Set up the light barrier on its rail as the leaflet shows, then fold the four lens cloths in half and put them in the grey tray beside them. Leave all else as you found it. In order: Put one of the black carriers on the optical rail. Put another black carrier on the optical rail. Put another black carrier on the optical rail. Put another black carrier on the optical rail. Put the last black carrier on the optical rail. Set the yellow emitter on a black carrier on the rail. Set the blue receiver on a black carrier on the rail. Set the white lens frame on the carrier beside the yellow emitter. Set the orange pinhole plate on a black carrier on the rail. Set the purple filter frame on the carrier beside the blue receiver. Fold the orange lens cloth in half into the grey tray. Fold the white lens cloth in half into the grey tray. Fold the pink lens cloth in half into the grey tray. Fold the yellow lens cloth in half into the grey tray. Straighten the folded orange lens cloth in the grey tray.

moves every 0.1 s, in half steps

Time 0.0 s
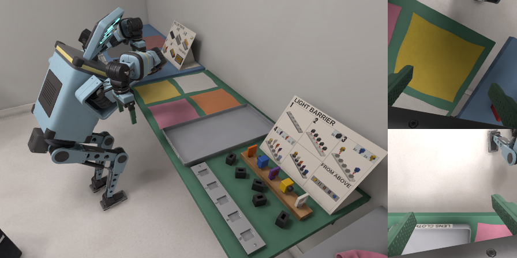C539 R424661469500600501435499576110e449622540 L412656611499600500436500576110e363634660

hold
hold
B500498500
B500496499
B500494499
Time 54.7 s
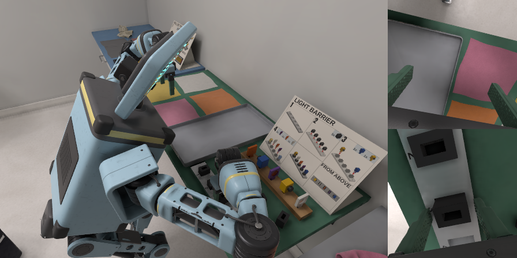C539 R527702394500600500588500547062e534638318 L466642500500600500454500589110e417618552

R502474500
R506466499
R520464501500504500500
R536470500500508500500
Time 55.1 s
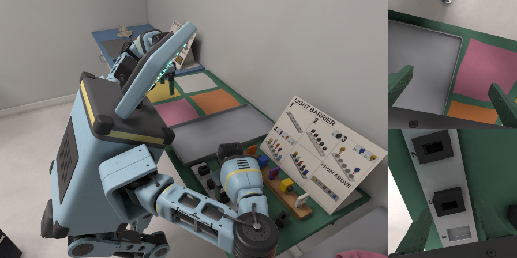C539 R529695394500600500589500546062e533635317 L466642500500600500454500589110e417618552

R551478500498510500500
R557486499500512500500
R559494499500512500500
R559498499500512500500
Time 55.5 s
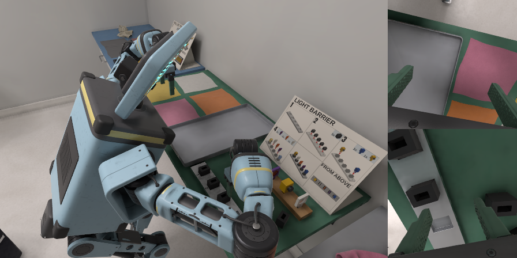C539 R541692394500600500592500538062e533635317 L466642500500600500454500589110e417618552

R559500501500510500500e507494509
R559504501500510500500
R559508499500510498500
R557514499500510498500
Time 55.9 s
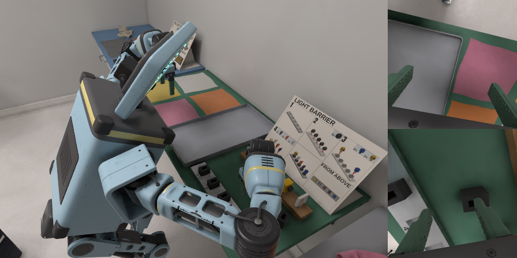C539 R554693394499600500595501531062e535634319 L466642500500600500454500589110e417618552

R548524499500508498500
R536534498
R518540499500502500500
R506538501
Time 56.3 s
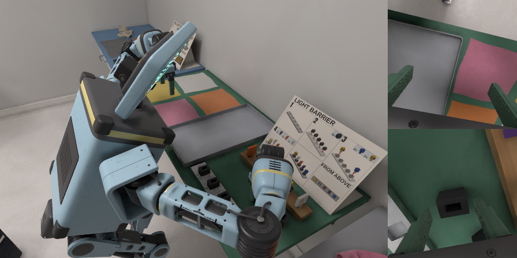C539 R562699394499600500596501527062e536637321 L466642500500600500454500589110e417618552

R502528500
R500516500
R498508500
hold
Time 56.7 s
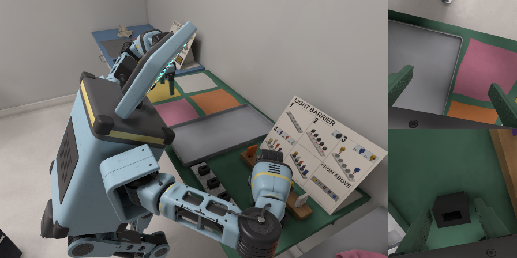C539 R562704394500600500596500527062e536639322 L466642500500600500454500589110e417618552

R500500500
hold
R500500500500500500494
hold
hold
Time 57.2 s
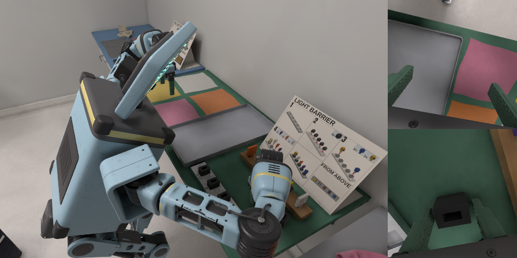C539 R562704394500600500596500527056e536639322 L466642500500600500454500589110e417618552

R500500500500500500494
hold
R500500500500500500494
hold
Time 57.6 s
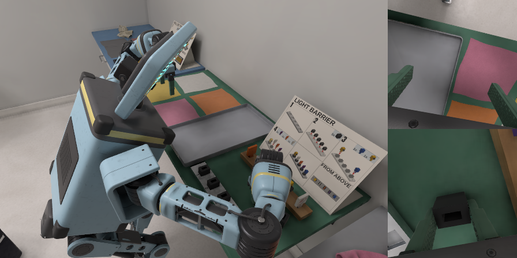C539 R562704394500600500596500527044e536639322 L466642500500600500454500589110e417618552

R500500500500500500494
hold
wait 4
R500494500
R500488500
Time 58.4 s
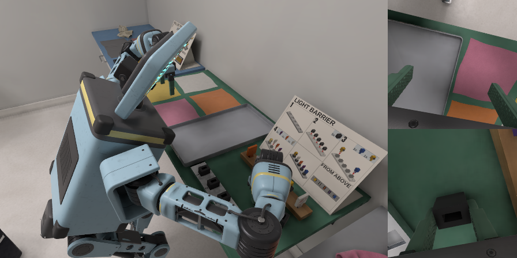C539 R562703394500600500596500527044e536639322 L466642500500600500454500589110e417618552

R500476500
R498466498e497482496
R491460493500498500500
R482460489500494500500
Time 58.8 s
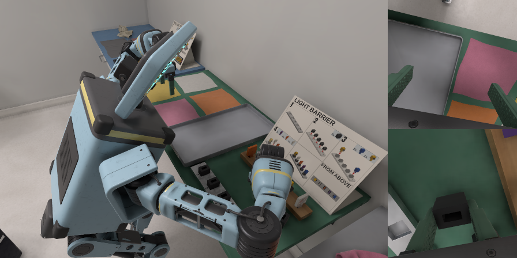C539 R561697393500600500596500527044e535636321 L466642500500600500454500589110e417617552

R471470480500492500500
R461482472500488500500
R457492470500486502500
R455498470500486502500
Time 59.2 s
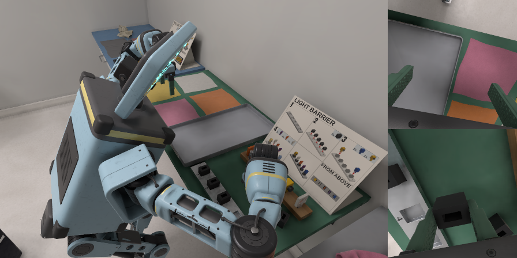C539 R553692388500600500594500535044e531635314 L466642500500600500454500589110e417618552

R453500471500484500500
R455502469500484500500
R455502469500488502500
R457504472500492502500
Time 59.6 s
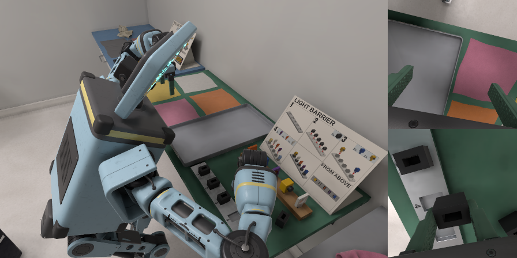C539 R543693381500600500589500545044e525637306 L466642500500600500454500589110e417618552

R464510475
R473516482
R482516489
R491510493
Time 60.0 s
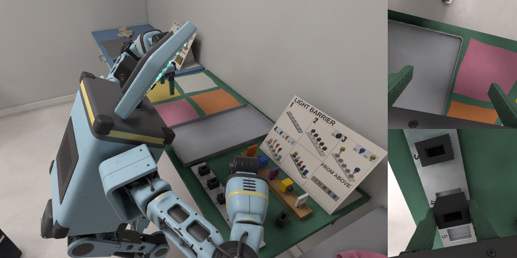C539 R537695377500600500588500547044e521639301 L466642500500600500454500589110e417618552

R495504497
hold
R500500500
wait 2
R500504500
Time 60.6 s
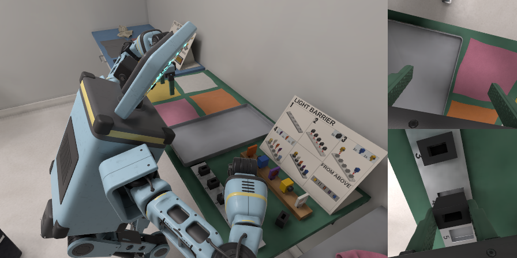C539 R536696377500600500588500547044e520639301 L466642500500600500454500589110e417618552

R500508500
R500510500
R500510500
R500510500
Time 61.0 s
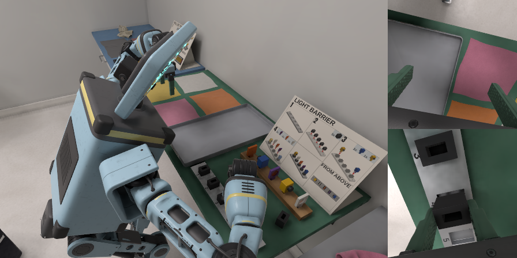C539 R536698377500600500588500547044e520639301 L466642500500600500454500589110e417617552

R500510500
R500510500
R500510500
R500510500
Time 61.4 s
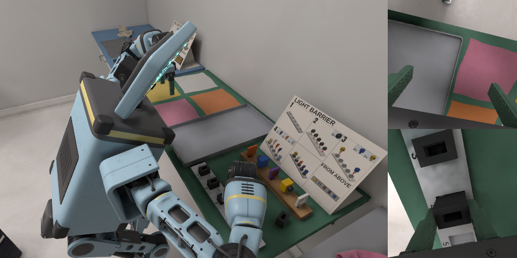C539 R536700377500600500588500547044e521640301 L466642500500600500454500589110e417617552

R500510500
R500508500
R500508500
R500510500
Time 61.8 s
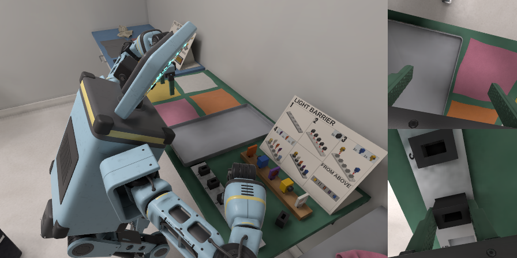C539 R536702377500600500588500547044e521640301 L466642500500600500454500589110e417617552

R500510500
R500500500
hold
hold
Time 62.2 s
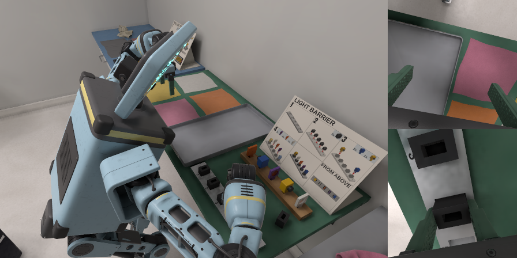C539 R537703377500600500588500547044e521640301 L466642500500600500454500589110e417618552

hold
R500500500
hold
R500500500498500500521
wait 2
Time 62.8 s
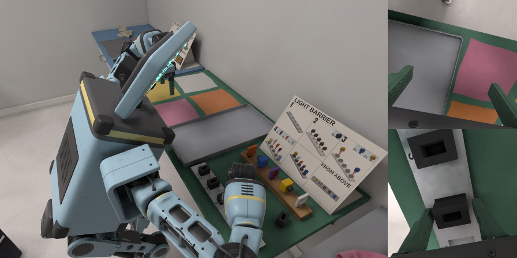C539 R537703377500600500588501547064e521640302 L466642500500600500454500589110e417618552

hold
R500498500
R500494500
R500486500
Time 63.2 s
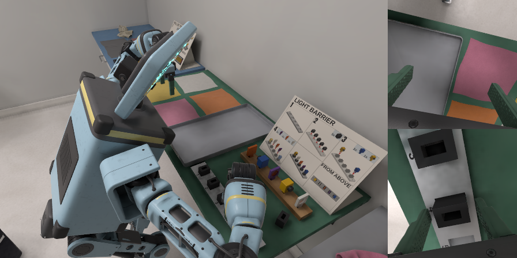C539 R537702377500600499588501547065e521640301 L466642500500600500454500589110e417617552

R502474500
R508466501500498500500
R520466501502494500500
R534470499500490500500
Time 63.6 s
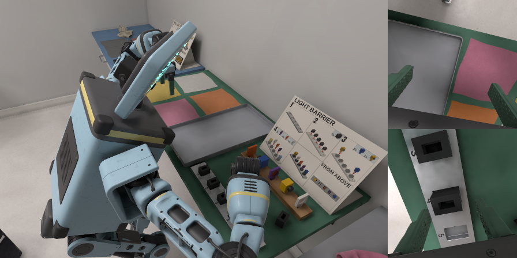C539 R540695377500600500587500549065e521639301 L466642500500600500454500589110e417617552

R544480497500488500500
R552488496500486500500
R554494496500484500500
R554496496500484500500
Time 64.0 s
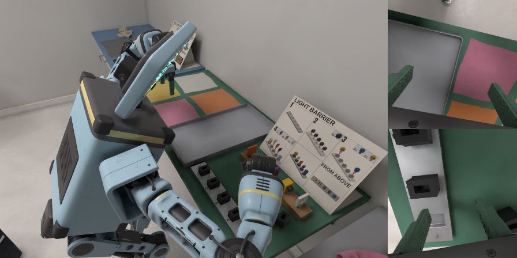C539 R551692376500600500581500559065e523638303 L466642500500600500454500589110e417617552

R552496496500486500500
R552498498500486500500
R554500498500486500500
R554504496500486498500e515490516
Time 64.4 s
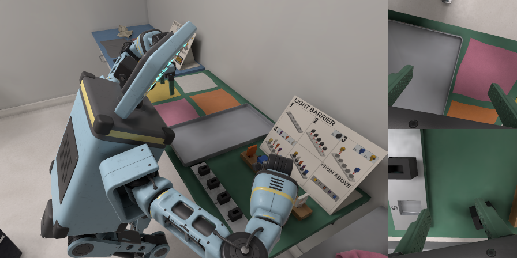C539 R563692375499600500574501567065e526638307 L466642500500600500454500589110e417617552

R554506496500486498500e515490520
R554506496500488500500e515500520
R552510496500488500500
R548516497500490498500
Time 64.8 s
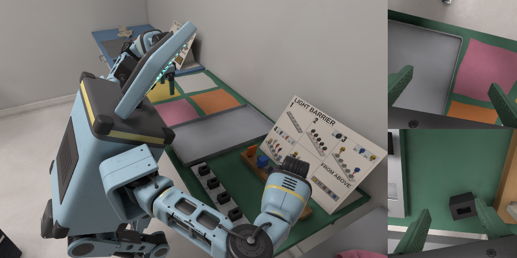C539 R574694374500600500567500574065e529638311 L466642500500600500454500589110e417618552

R538528498500492498500
R524536498
R510538498500498500500
R504532497
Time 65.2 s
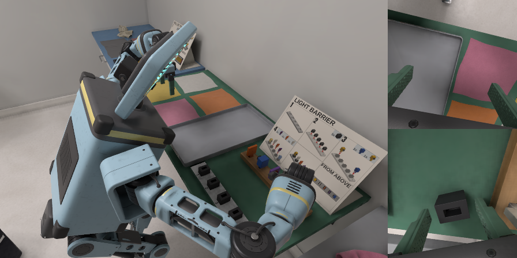C539 R579701374500600500565500576065e531640313 L466642500500600500454500589110e417618552

R500522498
R500512500
R500506500
hold
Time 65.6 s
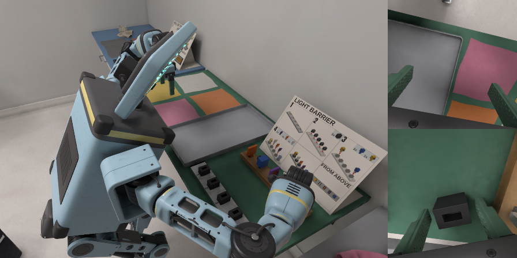C539 R579704374500600500565500576065e531641314 L466642500500600500454500589110e417618552

hold
R500500500500500500494
hold
R500500500500500500494
hold
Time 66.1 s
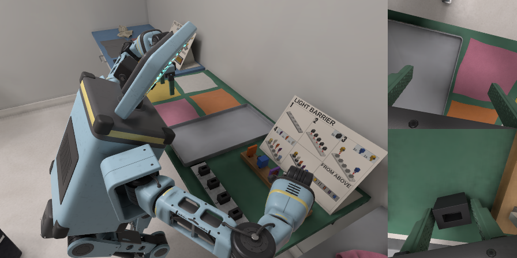C539 R579704374500600500565500576053e531641314 L466642500500600500454500589110e417618552

R500500500500500500494
hold
R500500500500500500494
hold
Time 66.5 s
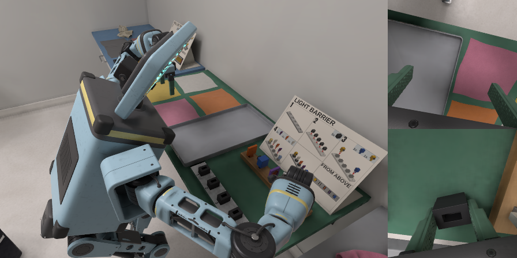C539 R579704374500600500565500576044e531641314 L466642500500600500454500589110e417618552

R500500500500500500494
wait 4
R500496500
R500490500
R500478500
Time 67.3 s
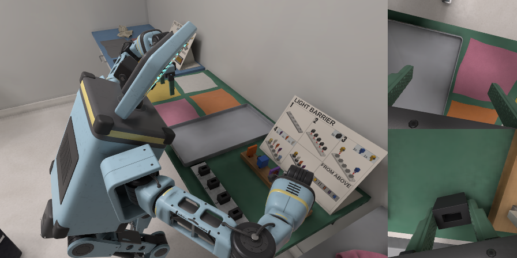C539 R579702374500600500565500576044e531640313 L466642500500600500454500589110e417618552

R498468500
R491462497500502500500
R483460493500506500500
R470468488500512500500
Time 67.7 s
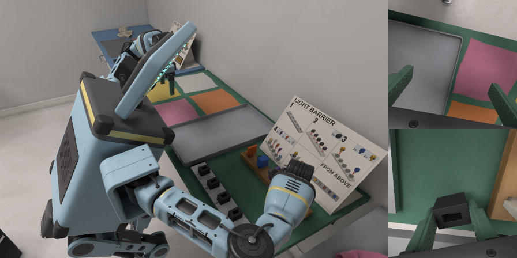C539 R576694373500600500567500574044e530639312 L466642500500600500454500589110e417618552

R459478484500516500500
R454490479498518500500
R452496477500520500500
R452498479500522500500
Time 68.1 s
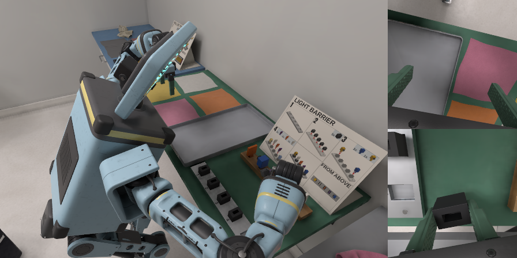C539 R566692368501600500577500563044e524639305 L466642500500600500454500589110e417618552

R450500479500522502500
R452502479500522502500
R452502477500522500500
R450502477500516500500
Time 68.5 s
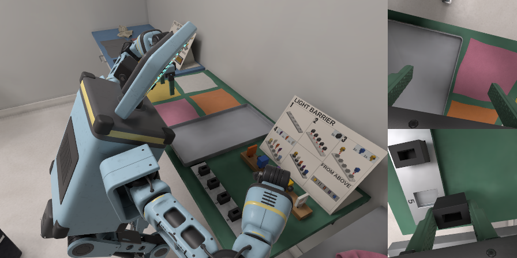C539 R555692363500600500587500550044e517640298 L466642500500600500454500589110e417618552

R452504479500510500500
R461510482
R470516486
R478516491
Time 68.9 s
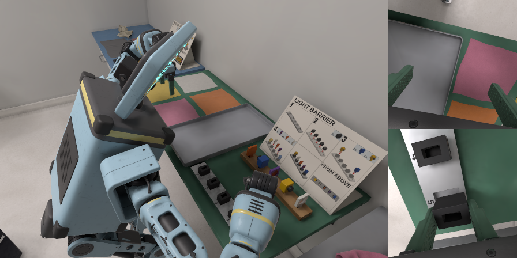C539 R547695360500600500588500547044e510640292 L466642500500600500454500589110e417618552

R485510494500500502500
R493504497
hold
R500500500
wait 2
R500502500
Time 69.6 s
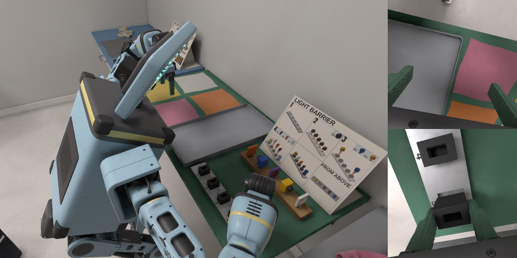C539 R546696359500600500588500547044e509641292 L466642500500600500454500589110e417618552

R500508500
R500510498
R500510498
R500510500
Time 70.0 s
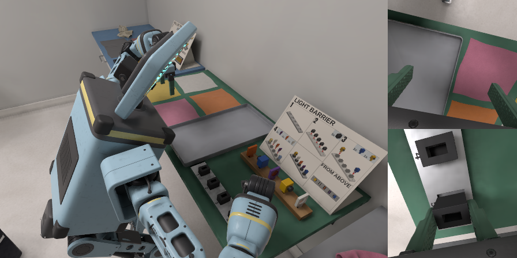C539 R546698359500600500588500547044e509641291 L466642500500600500454500589110e417618552

R500510500
R500510500
R500510500500502500500
R500510500
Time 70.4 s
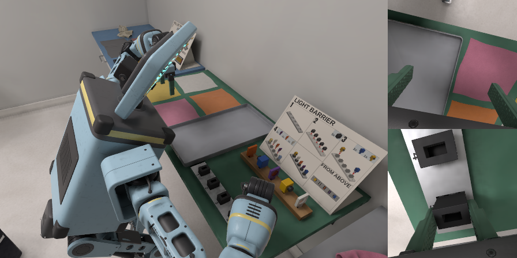C539 R546700359500600500588500547044e509641292 L466642500500600500454500589110e417618552

R500508500
R500508500
R500510500
R500510500
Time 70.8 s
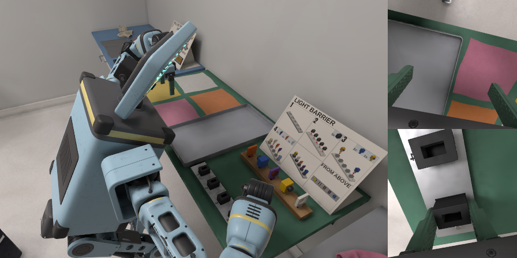C539 R546702359500600500589500546044e509641292 L466642500500600500454500589110e417618552

R500510500
R500500500
hold
hold
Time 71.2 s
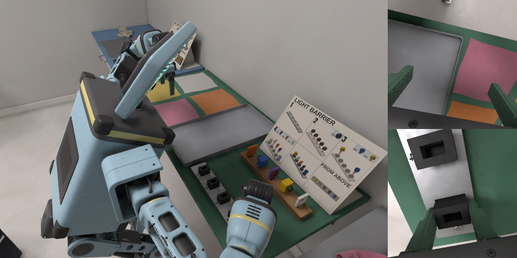C539 R546703359500600500589500546044e509641292 L466642500500600500454500589110e417618552

hold
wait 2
R500500500500500500520
hold
hold
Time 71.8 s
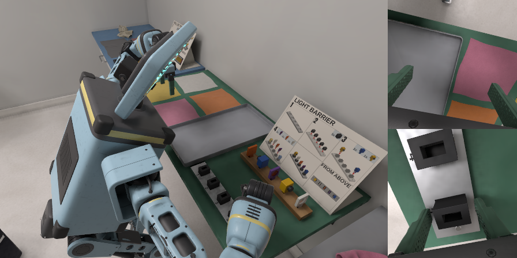C539 R546703359500600500589500546064e509641292 L466642500500600500454500589110e417618552

hold
R500498500
R500492500
R500482500
R502468500
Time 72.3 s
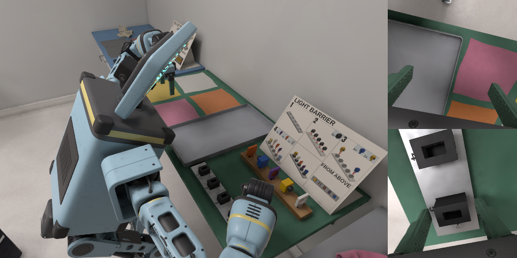C539 R546701359500600500589500546064e509641291 L466642500500600500454500589110e417618552

R505458505
R512450514
R524448525
R532454536
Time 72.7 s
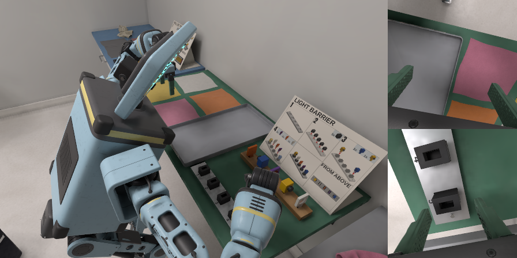C539 R549690362500600500589500546064e512640294 L466642500500600500454500589110e417618552

R537462541
R541468544
R543474546
R544480548
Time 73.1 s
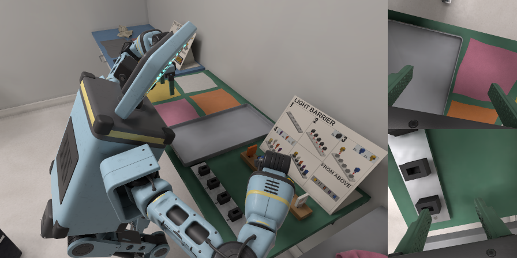C539 R557683371499600500589501546064e523638303 L466642500500600500454500589110e417618552

R544486548e542486548
R546492548
R548494549500500498500
R548496549
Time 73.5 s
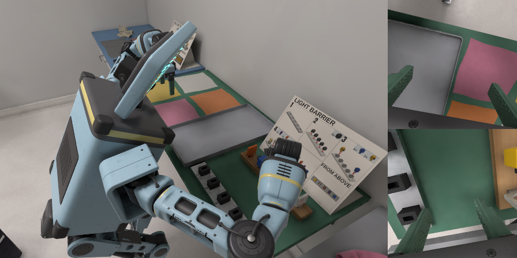C539 R567681382499600500589501546064e532636315 L466642500500600500454500589110e417617552

R546496548
R546498548
R548498547
R548498547
